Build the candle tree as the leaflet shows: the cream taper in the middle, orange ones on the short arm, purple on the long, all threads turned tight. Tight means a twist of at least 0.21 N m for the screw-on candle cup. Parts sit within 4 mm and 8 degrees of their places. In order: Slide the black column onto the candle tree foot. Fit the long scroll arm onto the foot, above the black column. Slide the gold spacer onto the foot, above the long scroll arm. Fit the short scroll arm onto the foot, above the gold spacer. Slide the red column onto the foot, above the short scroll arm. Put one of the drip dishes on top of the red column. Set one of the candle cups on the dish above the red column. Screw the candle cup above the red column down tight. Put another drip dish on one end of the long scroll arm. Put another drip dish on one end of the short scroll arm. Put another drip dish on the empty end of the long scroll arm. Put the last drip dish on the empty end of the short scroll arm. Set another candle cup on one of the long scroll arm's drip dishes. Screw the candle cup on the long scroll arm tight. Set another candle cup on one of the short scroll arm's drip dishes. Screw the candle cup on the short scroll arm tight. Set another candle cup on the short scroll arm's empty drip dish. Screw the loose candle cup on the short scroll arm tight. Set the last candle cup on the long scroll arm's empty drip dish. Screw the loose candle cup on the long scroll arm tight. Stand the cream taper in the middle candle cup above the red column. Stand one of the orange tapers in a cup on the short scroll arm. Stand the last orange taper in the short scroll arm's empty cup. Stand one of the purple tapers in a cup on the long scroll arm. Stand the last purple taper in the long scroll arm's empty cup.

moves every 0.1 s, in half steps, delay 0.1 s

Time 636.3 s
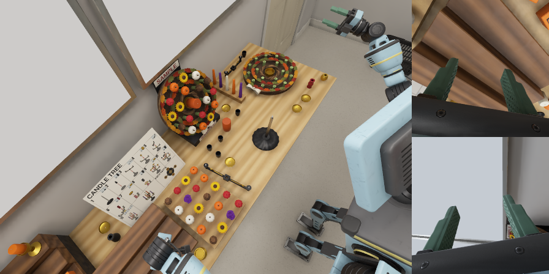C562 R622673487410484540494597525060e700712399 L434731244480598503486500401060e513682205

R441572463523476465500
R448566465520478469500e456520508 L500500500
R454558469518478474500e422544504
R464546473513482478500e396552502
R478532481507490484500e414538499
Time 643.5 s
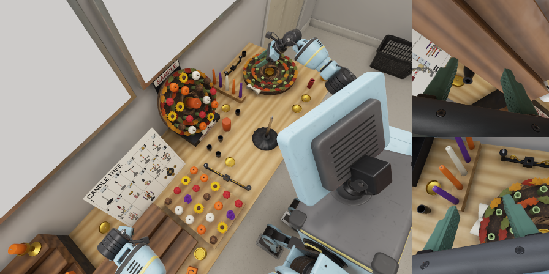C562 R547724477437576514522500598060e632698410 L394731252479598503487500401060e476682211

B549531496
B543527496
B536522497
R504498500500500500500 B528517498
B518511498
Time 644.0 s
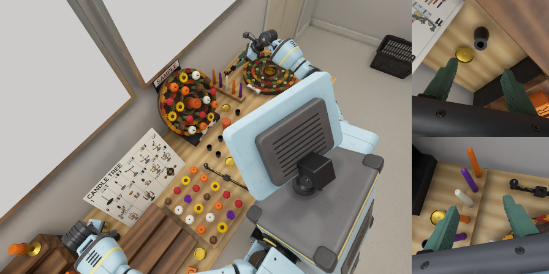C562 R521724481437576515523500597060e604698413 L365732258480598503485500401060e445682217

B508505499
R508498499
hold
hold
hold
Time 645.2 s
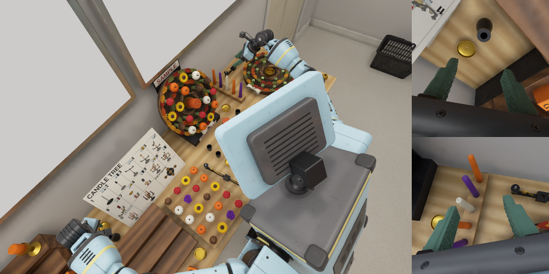C562 R518724482437576515523500597060e598698413 L362731259479598503485500401060e439682218

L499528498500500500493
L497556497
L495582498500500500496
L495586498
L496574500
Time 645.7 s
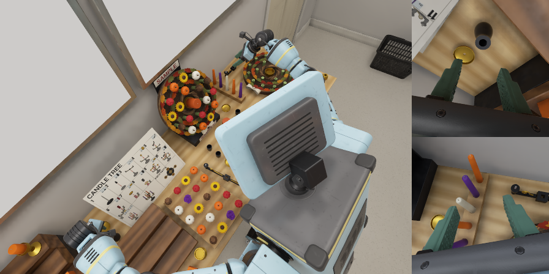C562 R518723482437576515523500597060e598698413 L361743258479598503485500401049e439687218

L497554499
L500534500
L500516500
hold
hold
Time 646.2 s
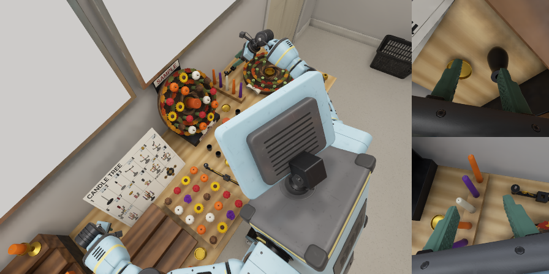C562 R518723482437576515523500597060e598698413 L360756258479598503485500401049e439693219

L493498494501490504500
L483498485501478508500
L471496470499462515500
L463496461497450520500
L463496461497450520500
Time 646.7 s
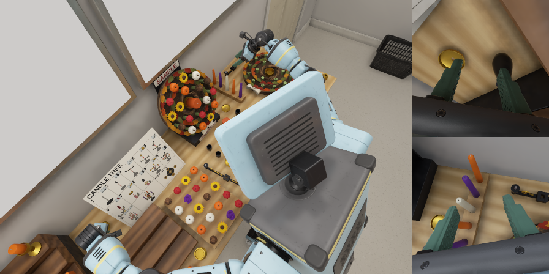C562 R518723482437576515523500597060e598698413 L357756254473596499502500400049e439693218

L469496465496456519500
L479496474496468512500
L488498485498480507500
L493500494
L499500496498498501500
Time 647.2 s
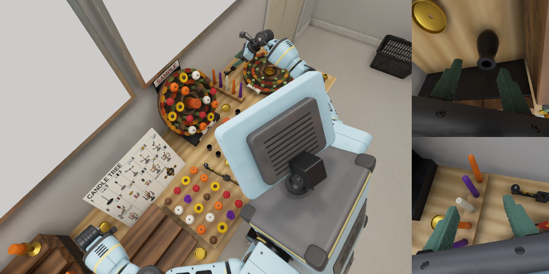C562 R518724482437576515523500597060e599698413 L350755246463592486537500407049e438693220

L500500500
hold
L499500498
L493504492
L487508484
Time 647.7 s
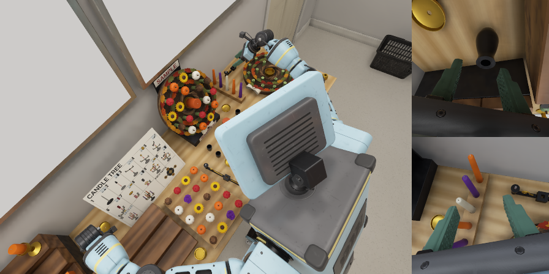C562 R518724482437576515523500597060e598698413 L349755246463591485538500407049e438693221

L486518486501502502500
L489528489
L493538494
L497542499
L500534500
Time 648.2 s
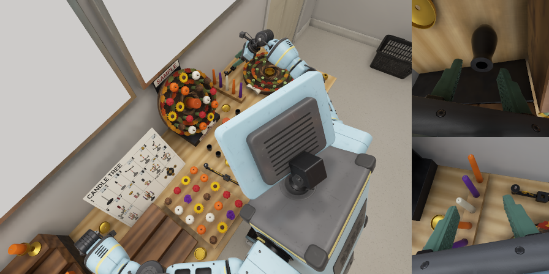C562 R518723482437576515523500597060e598698413 L346761243462591485537500407049e438697224

L500522500
L500510500
hold
L500500500
L500500500500500500460
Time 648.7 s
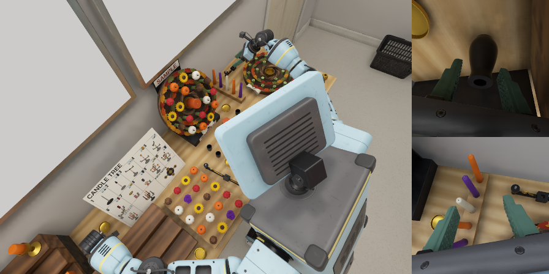C562 R518723482437576515523500597060e598698413 L346767243462591485537500407049e438700226

L500500500500500500460
L500500500500500500460
L500500500500500500490
L500500500500500500490
L500500500500500500490
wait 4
L501482502
L503464503500502500500
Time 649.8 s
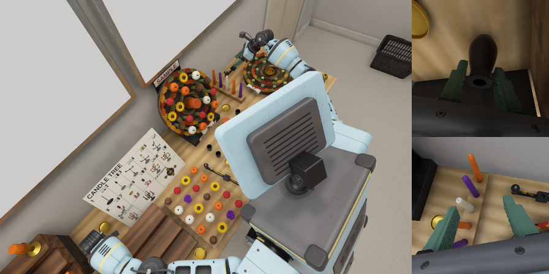C562 R518723482437576515523500597060e598698413 L346767243462591485537500407035e438700225

L518444512500514500500
L534432526500526500500e505448436
L549420537501534497500
L559414546501540497500
L566418554500544500500
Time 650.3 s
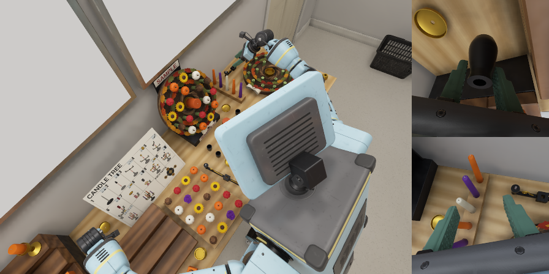C562 R518723482437576515523500597060e598698413 L353751248460591492521500402035e440690212

L574428559500546500500
L580442563502548499500
L587456569501550497500
L592470571499548498500e508488477
L597480572500546500500e507490484
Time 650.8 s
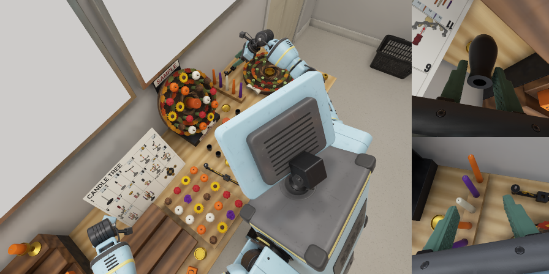C562 R518723482437576515523500597060e598698413 L374733264460591510477500403035e445684199

L597490574502546499500e503496492
L597496574501546497500e500498500
L599498573499544498500e497496508
L599498573500544500500e495496515
L599498573502544499500e493494520
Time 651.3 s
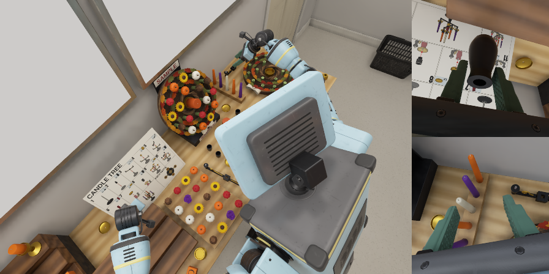C562 R518723482437577515523500597060e598698413 L400731284468591525438500421035e446682198

L596500570502544499500e491494527
L586498561500540500500e490492530
L572500552499532498500e491492531
L551498536501522497500
L531500520502514499500
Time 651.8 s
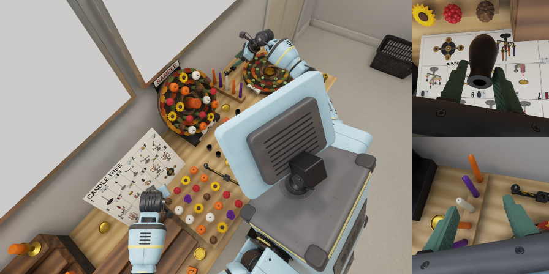C562 R518724482437577515523500597060e598698413 L426731303481591536412500452035e443680206

L514498509
L503500503500502500500
hold
hold
hold
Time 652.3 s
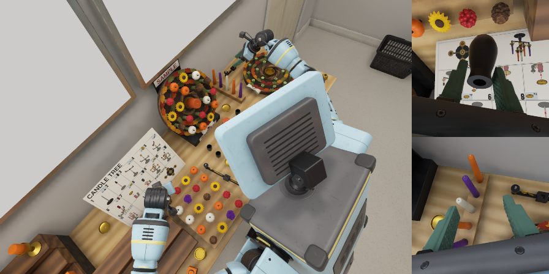C562 R518723482437576515523500597060e598698413 L429731304482591537410501456035e442680207

B498497497
B493493493
B488487487
B483482481
B479477476
B475473472
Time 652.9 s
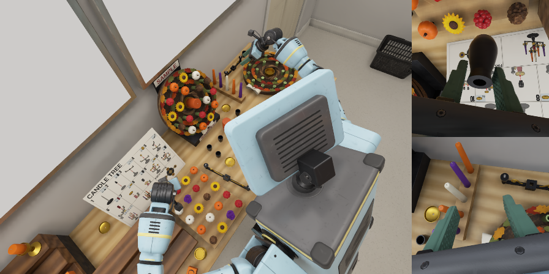C562 R533723484438577517527500596060e611698413 L437731311484591538409501459035e447680213

B472470470
B469468467
B468467465
B467466464
B467466464
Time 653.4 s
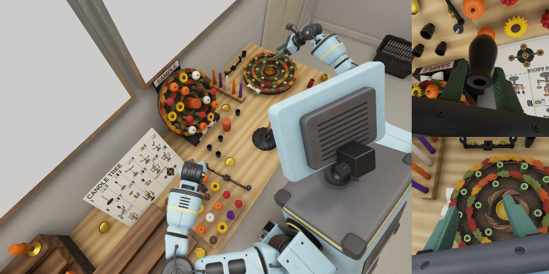C562 R582724490441576525539500592060e651698410 L466731329488591539404501470035e464680231

B469467465
B471469468
B473472471
B477476475
B481480479
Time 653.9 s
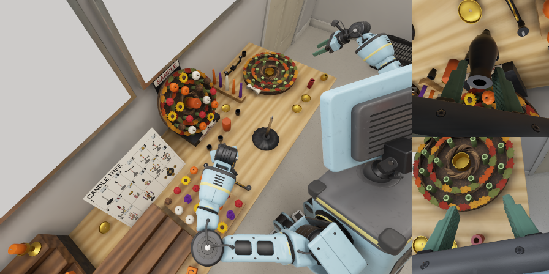C562 R635724490444576532550500587060e692698401 L499731345493591541401501483035e484680248

B486485484
B491490489
B496495495
hold
hold
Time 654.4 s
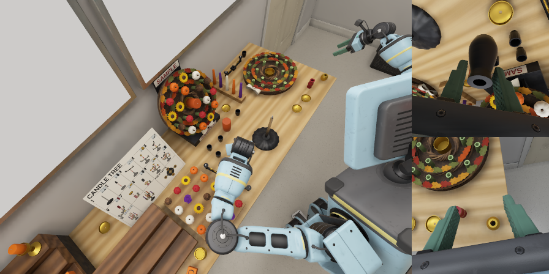C562 R657723487446576535555500584060e709698396 L513730350496591541401500488035e493680254

hold
hold
hold
hold
hold
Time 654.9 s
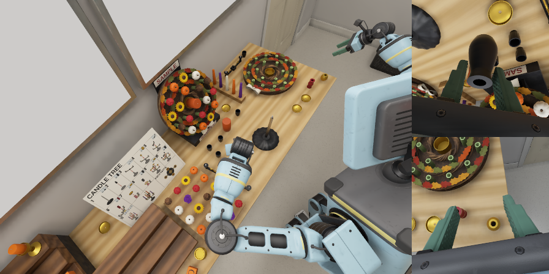C562 R656724487446576535555500584060e709698396 L513731350496591541401501488035e493680254

L508508499500512500500
L519518499500528500500
L533534496500550500500
L545548493500568500500
L551556493500578500500
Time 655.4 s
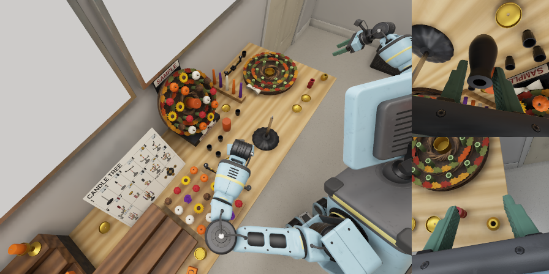C562 R656723487446576535555500584060e709698396 L518737350507591540401500517035e492682254

L553558492500582500500e499522520
L552558490500584500500e501522530
L551558489500584500500e503526540
L551558489499584498500e505528545
L549558487499582498500e508530548
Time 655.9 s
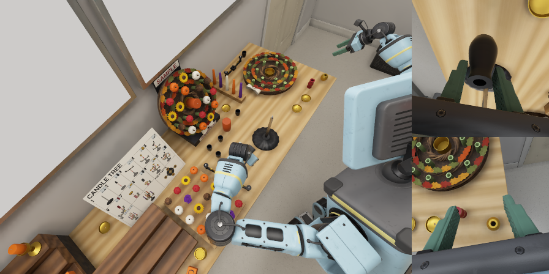C562 R656724487446577535555500584060e709698396 L532753347534591523442501582035e492690260

L541548489502572499500e510526548
L532542490502560499500
L523528493500542500500
L514514497500524500500
L506506498501512502500
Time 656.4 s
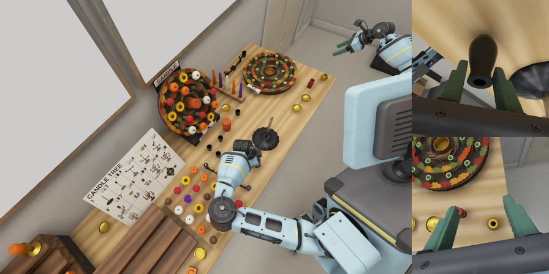C562 R656723487446576535555500584060e709698396 L542764345541591502494501600035e495697272

hold
L500500500500500500500
hold
hold
L500502500
L500506500
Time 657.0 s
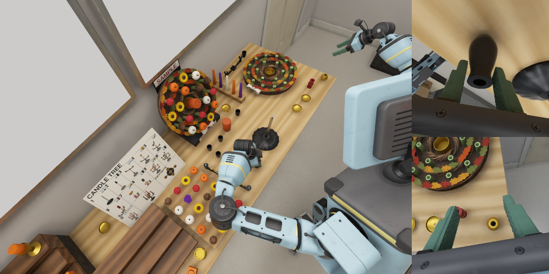C562 R656723487446576535555500584060e709698396 L542765345541591501497500600035e495697273

L500510500
L500510500
L500508500
L500500500
hold
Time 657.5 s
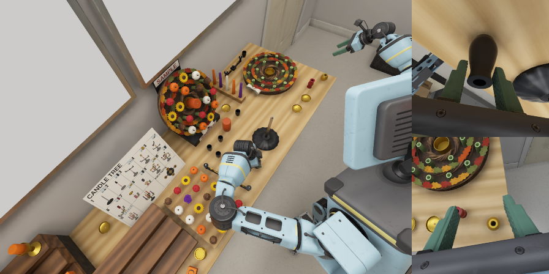C562 R656723487446576535555500584060e709698396 L542767345541591501497500600035e495698273

hold
hold
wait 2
L500500500500500500513
hold
hold
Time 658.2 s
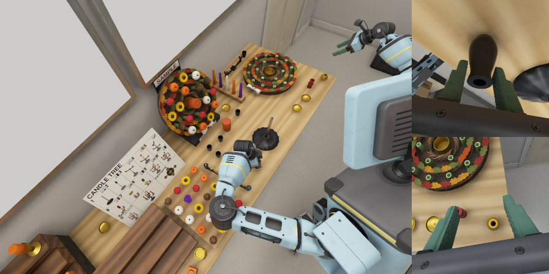C562 R656723487446576535555500584060e709698396 L542767345541591501497500600036e495698273

hold
L500494500
L500480500
L496470501501500497500
L490468502500504489500
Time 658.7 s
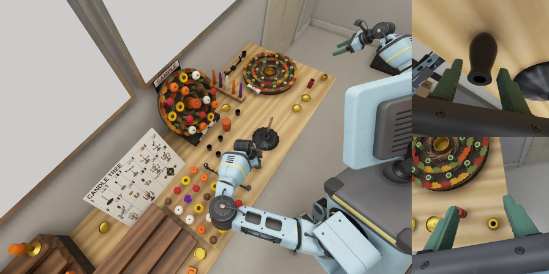C562 R656723487446576535555500584060e709698396 L542765345541591501497500600048e495697273

L477476502499508477507
L459492505497512460500
L446504506498516449510
L447506508497516448500
L455504507498514456500
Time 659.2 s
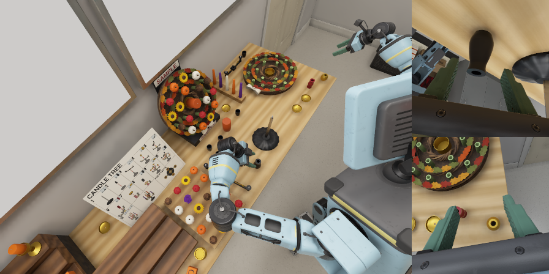C562 R656723487446576535555500584060e709698396 L534760346565576495506501600059e495702273

L471502503499510470500
L483500500498506484500
hold
L498500501499500498500
hold
